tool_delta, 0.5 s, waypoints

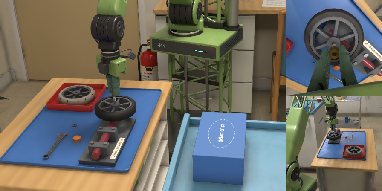R -147 725 1507, 0 100 0, 67 0 -74, 18. Base. Camera 1600, -3 44 90, 100 6 0

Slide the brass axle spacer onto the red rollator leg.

R499499505500500500482 B500500500
